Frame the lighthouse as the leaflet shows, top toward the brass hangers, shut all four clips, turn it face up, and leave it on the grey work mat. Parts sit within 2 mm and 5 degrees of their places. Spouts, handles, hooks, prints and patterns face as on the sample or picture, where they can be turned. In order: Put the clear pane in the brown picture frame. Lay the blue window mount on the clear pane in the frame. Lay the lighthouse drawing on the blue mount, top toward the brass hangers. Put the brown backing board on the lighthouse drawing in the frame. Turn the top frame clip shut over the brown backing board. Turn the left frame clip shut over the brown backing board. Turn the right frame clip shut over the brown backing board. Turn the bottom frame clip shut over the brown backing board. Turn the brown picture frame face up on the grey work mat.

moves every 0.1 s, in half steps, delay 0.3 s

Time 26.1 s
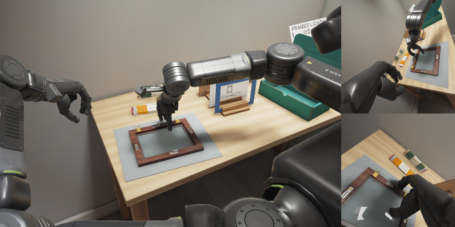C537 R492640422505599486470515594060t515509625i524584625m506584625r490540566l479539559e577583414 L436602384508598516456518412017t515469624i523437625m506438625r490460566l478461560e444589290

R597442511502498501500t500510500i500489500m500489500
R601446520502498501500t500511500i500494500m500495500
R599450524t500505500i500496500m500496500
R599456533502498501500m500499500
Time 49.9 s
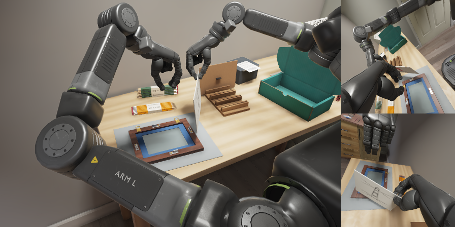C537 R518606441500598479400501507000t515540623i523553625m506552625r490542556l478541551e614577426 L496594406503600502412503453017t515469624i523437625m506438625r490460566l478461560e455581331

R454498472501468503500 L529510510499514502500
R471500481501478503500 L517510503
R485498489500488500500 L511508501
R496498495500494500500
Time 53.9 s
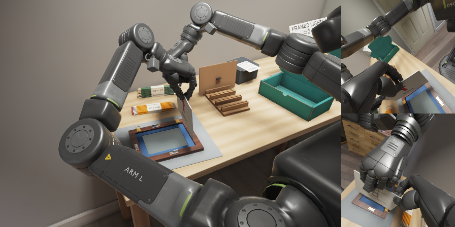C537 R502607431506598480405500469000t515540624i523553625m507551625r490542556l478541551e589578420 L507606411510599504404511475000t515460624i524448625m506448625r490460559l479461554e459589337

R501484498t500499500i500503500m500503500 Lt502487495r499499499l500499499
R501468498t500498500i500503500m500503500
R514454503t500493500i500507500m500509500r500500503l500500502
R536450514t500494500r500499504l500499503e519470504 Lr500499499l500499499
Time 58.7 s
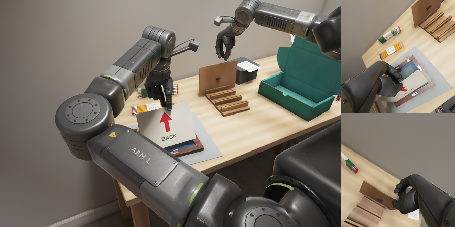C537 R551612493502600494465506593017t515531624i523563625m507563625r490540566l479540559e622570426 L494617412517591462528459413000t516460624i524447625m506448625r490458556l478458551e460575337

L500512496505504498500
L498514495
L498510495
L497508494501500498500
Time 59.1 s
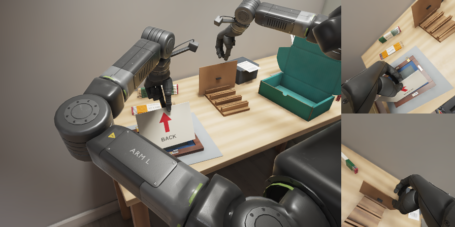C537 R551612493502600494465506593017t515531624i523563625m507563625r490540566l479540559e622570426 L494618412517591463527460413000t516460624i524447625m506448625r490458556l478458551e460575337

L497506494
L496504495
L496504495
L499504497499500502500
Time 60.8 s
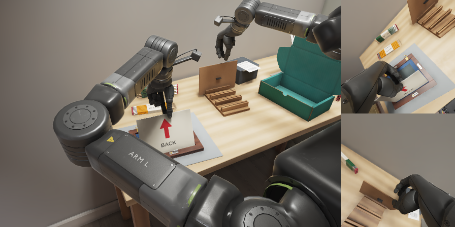C537 R551612493502600494465506593017t515531624i523563625m507563625r490540566l479540559e622570426 L495623411513592463526460412000t515461624i524446625m506447625r490458556l478458551e459578336

L499498502505498503500t500512500i500488500m500487500r500502503
L498504503505498503500t500516500i500485500m500484500r500501506l500502505
L498506503505498503500t500519500i500483500m500482500r500501504l501501504
L497506505507498504500t500519500i500481500m500482500r500500503l501502504
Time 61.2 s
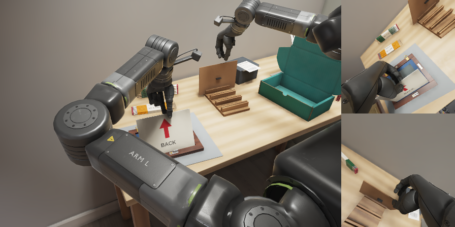C537 R551612493502600494465506593017t515531624i523563625m507563625r490540566l479540559e622570426 L494623411513592464527462412009t515465624i524442625m506442625r490459557l478459551e459578336

L499506506507498504500t500513500r500500502l501501504
L497508505507498504500m500493500r500500502l500500504
L498510503508500502500r500500502
L498510503508500502500r500500502
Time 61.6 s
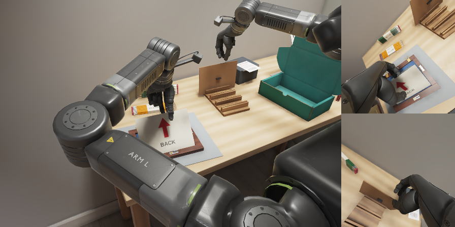C537 R551612493502600494465506593017t515531624i523563625m507563625r490540566l479540559e622570426 L494624412511594467529466411052t515487624i524421625m506420625r490460562l479461556e459578336

L498510503508500502500r500500502
L499510502510500503500r500500502
L499512502510500503500
L499514502508500502500
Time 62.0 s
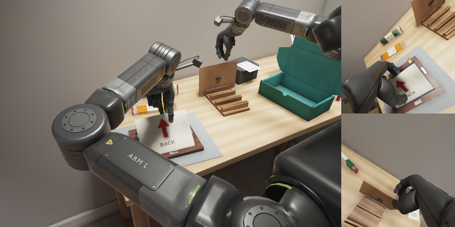C537 R551612493502600494465506593017t515531624i523563625m507563625r490540566l479540559e622570426 L493626414509596472530470409060t515491624i524416625m506416625r490460564l478461559e458579335

L498514503508500502500
L498514503508500502500
L499516502508500502500
L499524502510500503500e496508495
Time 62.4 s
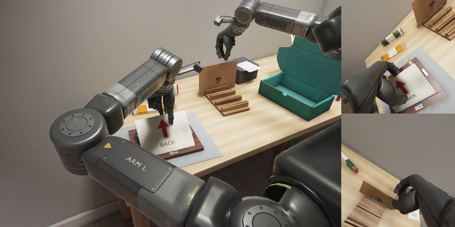C537 R551612493502600494465506593017t515531624i523563625m507563625r490540566l479540559e622570426 L493629415508597477531476408060t515491624i524416625m506416625r490460566l478461560e457581334

L498532503511500504500
L496536507
L497534505503500502500
L497532505
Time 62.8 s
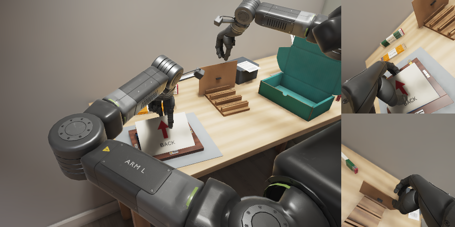C537 R551612493502600494465506593017t515531624i523563625m507563625r490540566l479540559e622571426 L493634416506598483531482407060t515491624i524416625m506416625r490460566l478461560e456583333

L499530502
L499528502
L499522502
L496514507
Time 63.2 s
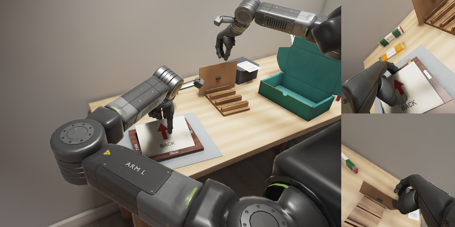C537 R551612493502600494465506593017t515531624i523563625m507563625r490540566l479540559e622571426 L492641417504599486531485406060t515491624i524416625m506416625r490460566l478461560e456586333

L495504513
L495496518
L496492516
L496480511
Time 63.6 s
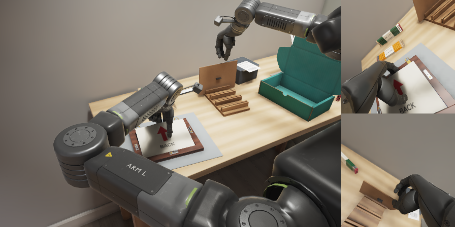C537 R551612493502600494465506593017t515531624i523563625m507563625r490540566l479540559e622571426 L491645419504599486531485406060t515491624i524416625m506416625r490460566l478461560e457589333

L496468507
L498470503
hold
hold
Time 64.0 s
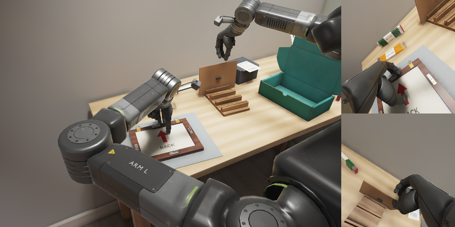C537 R551612493502600494465506593017t515531624i523563625m507563625r490540566l479540559e622571426 L490643422504599486531485406060t515491624i524416625m506416625r490460566l478461560e458589335

hold
R500508496 L497488494503506499500
R498518495 L489476487506512501500e487488479
R501528494 L469460473508520502500e473482455
R500526496 L451448461510526503500
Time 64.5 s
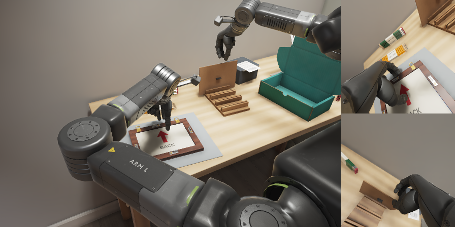C537 R551612493502600494465506593017t515531624i523563625m507563625r490540566l479540559e622571426 L490640422504599486531485406060t515491624i524416625m506416625r490460566l478461560e458587336

R502524497 L436442450512530502500
R500518496t500501500i500498500m500497500 L429440446513530501500
R500512496t500503500i500496500m500495500 L422442442513530501500
L423444440512530500500
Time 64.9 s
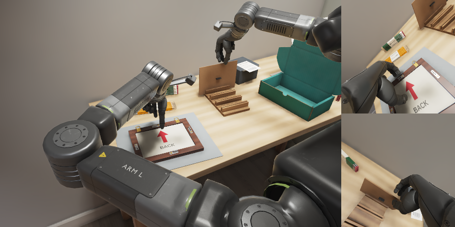C537 R551617493502600494465506593017t515531624i523563625m507563625r490540566l479540559e623573426 L485634419502599490520490403060t515491624i524416625m506416625r490460566l478461560e454585328

Rt500503500i500496500m500495500 L423446440512530500500
Rt500503500i500496500m500495500 L423446440512530500500e485496418
Ri500496500m500495500 L422448442513528498500
Rt500503500i500496500m500495500 L422448442511528497500
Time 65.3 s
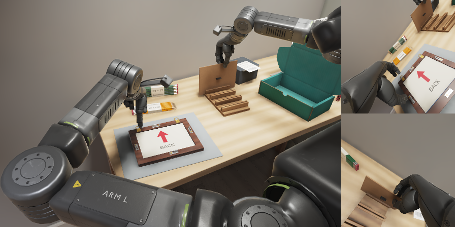C537 R551620492502600494465506593011t515533624i523560625m507558625r490540566l479540559e624574426 L471623408500600499500499400060t515491624i524416625m506416625r490460566l478461560e447584310

Rt500503500i500496500 L421452441511530497500
Ri500496500 L422452442511532497500
Rt500501500i500499500m499498499 L428454445511530497500
Rt500507498i499498499m499495498r500500498l500500499 L433458448511528497500
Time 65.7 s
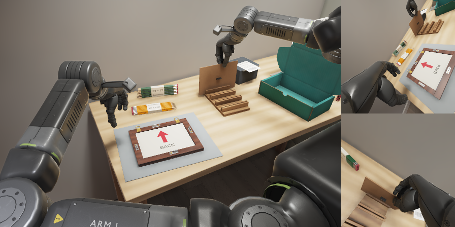C537 R551620492502600494465506593003t515536624i524555625m507553625r490540566l479540559e623574426 L456613397502600507481507402060t515491624i524416625m506416625r490460566l478461560e444584295

Rt501513495i499496497m499493496r500500497l500500497 L451468461508522498500
Rt501515495i499495498m499492496l501500497 L470478476505516498500
Ri499494498m499491496r500500497 L488488489
Rr500500497l501501498
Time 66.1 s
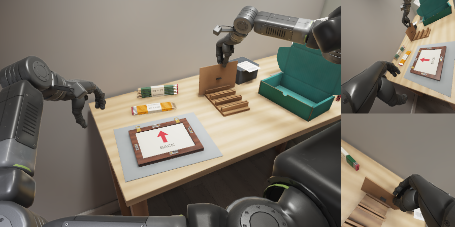C537 R551620492502600494465506593001t515537624i523553625m506552626r490540566l478540559e623574426 L441604387506599514462515409060t515491624i524416625m506416625r490460566l478461560e444585289

Rl500501498
Rt502514495i499495498r500500497l500500498
Rr500500497l500500498
hold
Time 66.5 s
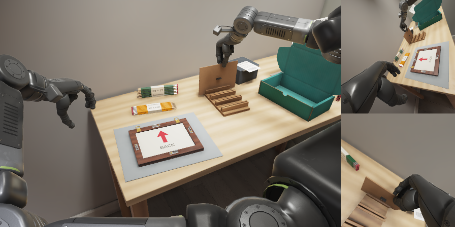C537 R551620492502600494465506593000t515538624i523551625m506551626r490540562l479540556e623574426 L437602384508598516456518412060t515491624i524416625m506416625r490460566l478461560e444585288

Rr500501497l500501498
R504498500
L504496500
hold
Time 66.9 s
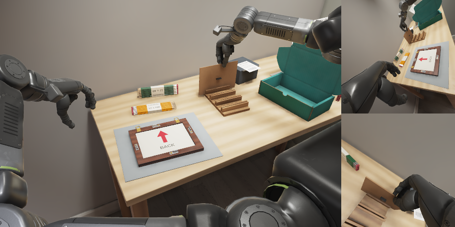C537 R551620492502600494465506593000t515538624i523551625m506551626r490540559l479540553e623574426 L437602384508598516456518412060t515491624i524416625m506416625r490460566l478461560e444585288

Rr499501499l500501499
hold
L503498499
R503490499r500502499
R503474499
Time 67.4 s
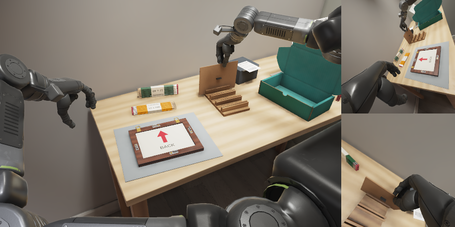C537 R551620492502600494465506593000t515538624i523551625m506551626r490542556l478542551e624574426 L437602384508598516456518412060t515491624i524416625m506416625r490460566l478461560e444585289

R500456500e489476496
R498442499 Le500494500
R488444481498502499500
R469456453495502497500
R451472428491500495500
